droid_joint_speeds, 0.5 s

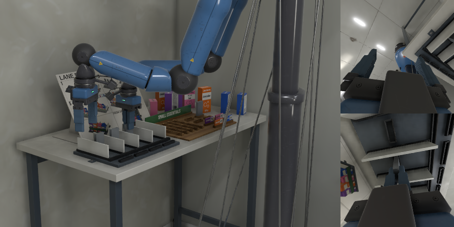R joints -25 13 78 0 -92 139, 477 -31 72, 0 0 -100, -91 41 0, 11. L joints 15 13 97 0 -110 -15, 495 328 175, 0 0 -100, 0 -100 0, 94. Torso joints 832. Base. Camera -195 1865 640, 25 -94 -25, -97 -26 0

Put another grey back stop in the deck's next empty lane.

[0.00, 0.01, -0.04, 0.00, 0.01, 0.00, 0.74, 0.00, 0.00, 0.00, 0.00, 0.00, 0.00, 0.00, 0.000, 0.000, 0.000, 0.000]
